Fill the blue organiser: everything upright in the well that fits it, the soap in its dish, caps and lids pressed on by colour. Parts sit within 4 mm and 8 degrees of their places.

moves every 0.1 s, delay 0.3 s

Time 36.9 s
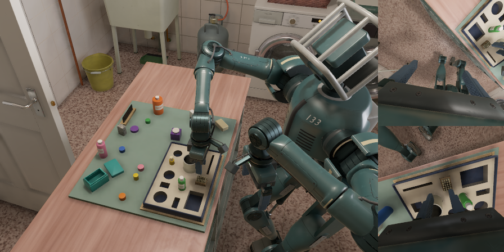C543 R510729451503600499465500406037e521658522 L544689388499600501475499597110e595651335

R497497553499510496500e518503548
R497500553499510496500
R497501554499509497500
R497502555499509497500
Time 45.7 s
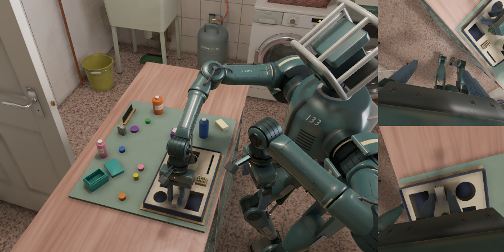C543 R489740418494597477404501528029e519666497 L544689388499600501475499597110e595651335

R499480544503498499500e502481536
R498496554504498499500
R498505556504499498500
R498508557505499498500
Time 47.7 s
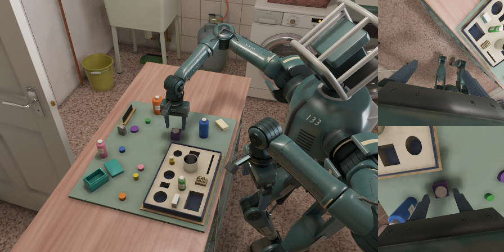C543 R486741506501600500402501519058e534664559 L544689388499600501475499597110e595651335

R499516500
R500519500e497511500
R500516499500500500477e498515502
R500510500
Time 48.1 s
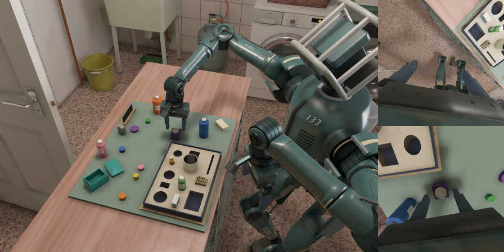C543 R486745506501600500402501519058e533665558 L544689388499600501475499597110e595651335

R500504500
hold
hold
hold
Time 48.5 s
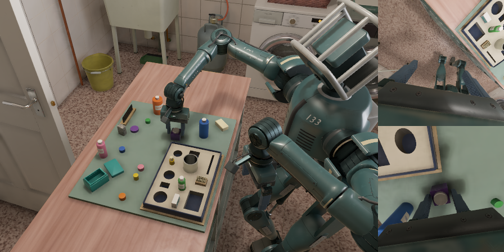C543 R486749506501600500402501519040e533669558 L544689388499600501476499597110e595651335

hold
R500500500500500500496
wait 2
R501491499
R502481497
R507473488
R513471478500502500500
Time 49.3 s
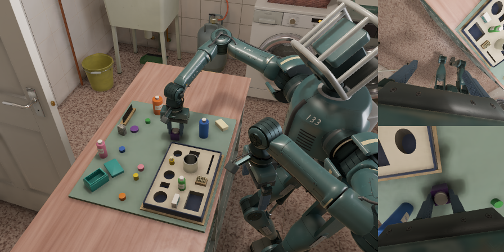C543 R486749505501600500402501519037e533669558 L544689388499600501475499597110e595651335

R518479468500503500500
R522489461500503500500e491489483
R524497458500503500500e488489477
R524502459500503500500
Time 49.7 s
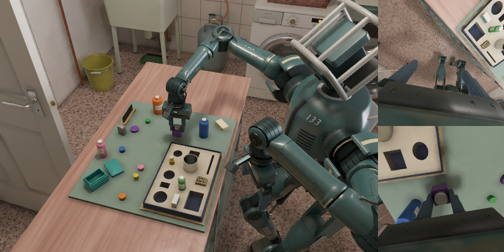C543 R490737499500600500402500521037e532664556 L544689388499600501475499597110e595651335

R521505464499503500500
R517506470499503500500
R512508480
R506510489
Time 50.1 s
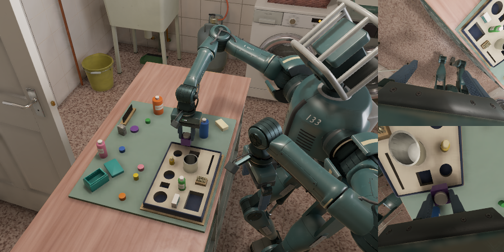C543 R501737479500600500404500526037e527661547 L544689388499600501475499597110e595651335

R503507496
hold
R500500500
hold
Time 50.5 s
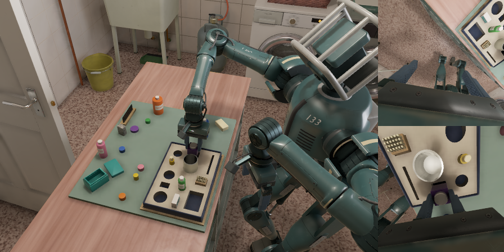C543 R504740474500600500404500528037e525662542 L544689388499600501475499597110e595651335

hold
R500501500
R500503500
R500504500501501499500
R500505500
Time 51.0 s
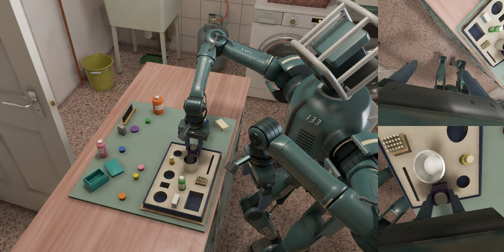C543 R505741474500600500404500528037e525662542 L544689388499600501475499597110e595651335

R500506500500500500500
R500506501
R500505501
R500505500
